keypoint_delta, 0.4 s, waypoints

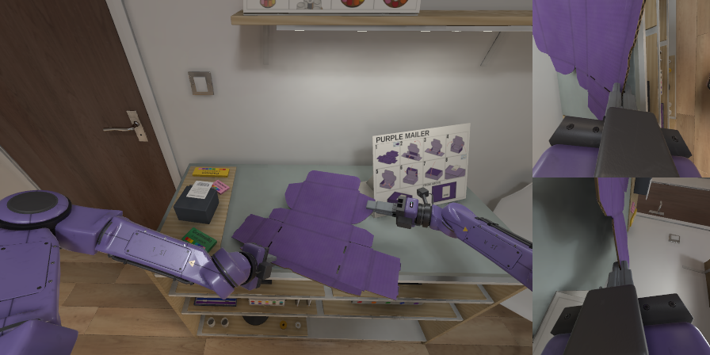R 338 528 475, -82 29 50, -41 -90 -16, 2. L 10 574 313, 46 73 52, -24 66 -71, 6. Base. Head 14 41. Camera 1465, 0 65 76, 100 0 0

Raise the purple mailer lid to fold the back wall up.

R488485474496470510498484500 L511512498491499510489507500 B500500500
